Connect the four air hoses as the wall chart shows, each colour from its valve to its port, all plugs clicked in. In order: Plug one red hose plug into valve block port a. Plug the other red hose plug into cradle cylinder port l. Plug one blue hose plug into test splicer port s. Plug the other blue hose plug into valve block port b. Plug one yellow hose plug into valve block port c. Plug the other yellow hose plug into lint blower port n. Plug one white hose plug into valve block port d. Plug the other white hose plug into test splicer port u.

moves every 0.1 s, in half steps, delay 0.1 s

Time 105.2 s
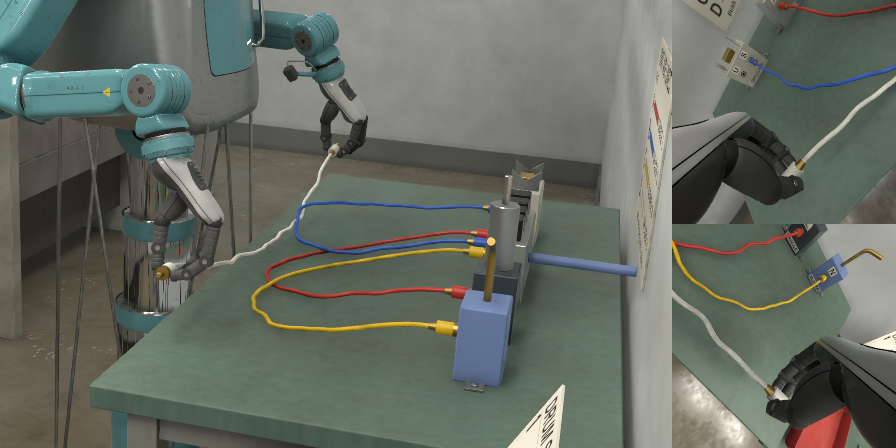C517 R455617573465592484592532479012t514533624i521560625m505561624e385569614 L506617756480593530409471529013t516469625i521441625m505441625e439560795

R576484509502470478500 L545486491491526486500t499492498i500505499m500504499
R585486505503470476500t501515495i499490497 L565486481488528481500
R591486504503470474500t502518494i499488496m500495498 L579486473486530479500
R596486511503470474500t502520493i499487495e542512472 L584486470486530479500t500493498
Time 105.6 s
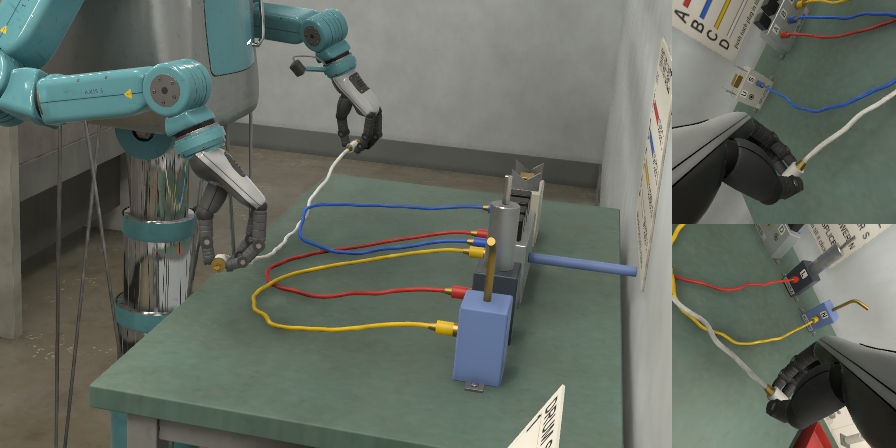C517 R473614575483597480599517500012t514533624i521560625m505561624e390570608 L517614753495597525413483547013t516469625i522440626m504441626e443556800

R596484522503470474500m500494498e545512479 L582484470486530479500i499504498m500503498
R585486534502468480500t502519493e543510478 L571486472487532483500t500494499m500503499
R573486542503466486500i500487495e542506474 L558488475490536490500i500503499
R563488550504462493500e544504472 L545490479493538496500t500492498i500504499
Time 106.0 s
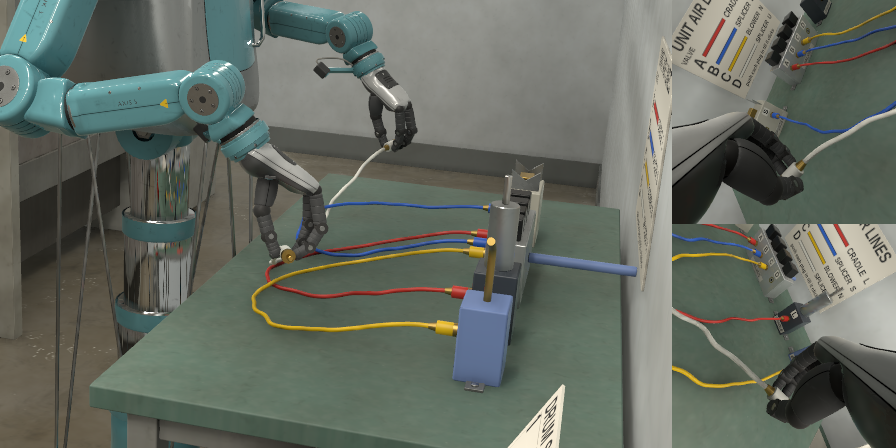C517 R492611581503598480597502523012t514533624i520560625m505561625e399572602 L534611747512598516426498567014t515470625i521441625m504441626e455555802

R556490556505460497500 L536490483496538501500t500490498i500505499
R550492567504462501500 L529490486498538502500t500492498i500504499
R547490577504462501500 L527488487498538502500t500494498
R547488581504460501500t502516495i499489496m500495498 L525488487497540504500i500503499
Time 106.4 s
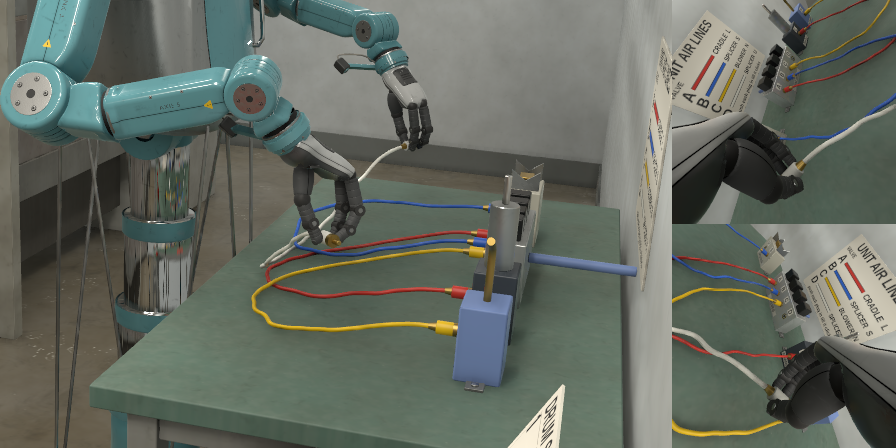C517 R504609594509598485587499550012t514533624i521559625m505561625e409573596 L542609743516598510447500585013t515469625i521441626m504441626e469548806

R546490583504460501500t502518494i499488496 L523490486497540504500t500496499i500502499
R548490583504462503500e572506507 L523490486497538504500t500495499
R548488585504462503500e577506514 L523490486497538504500t500493499i499504499
R548488585504460501500t502517495e579502514 L523490486497540504500t501491498i499505499
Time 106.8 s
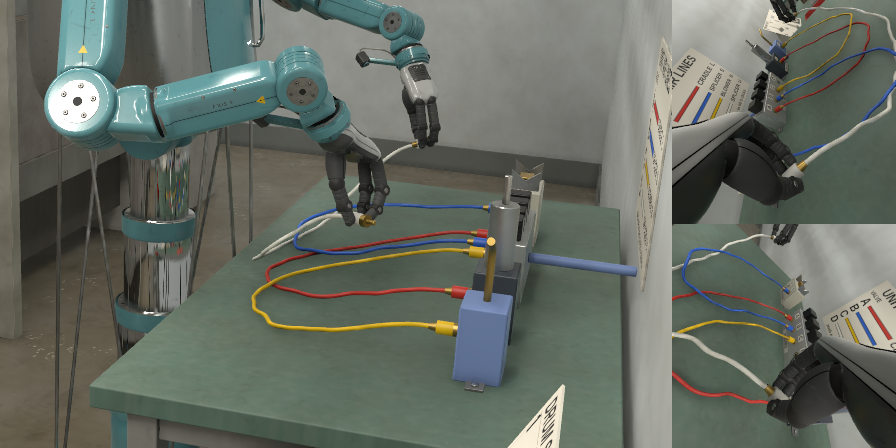C517 R515607612512599490569499572012t514533624i520560625m504561625e423574595 L547607740515599504473501596014t515470625i522441625m504441626e479544805

R548490583504460501500t501511497i500492497m500497499e580498516 L524490484497540504500
R546490577504462501500t501512496i500491496 L522490484497540504500t500493498i500503499
R544490566506462501500t502514495i500490496m500496498 L523490486498540502500t500495499
R540490555506462501500t502516495 L522492490500538502500t500496499i500502499
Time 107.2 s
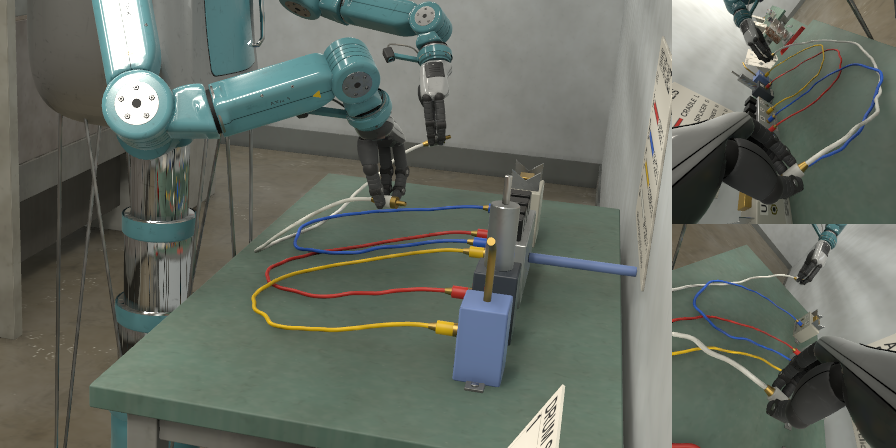C517 R525605629513599495545498589013t514532624i521559625m504561625e440574599 L551605737513599497502502600013t516469625i521441626m504441626e487547798

R540492545504464501500t502518494i500489496m500495498 L524494491500536502500m500502499
R553490539502474500500t503521493i499486495m500494498 L540490486500526502500t500497499
R574484540t503522492m500493497 L559486479
R576484528e574462515 L566484479t500496499
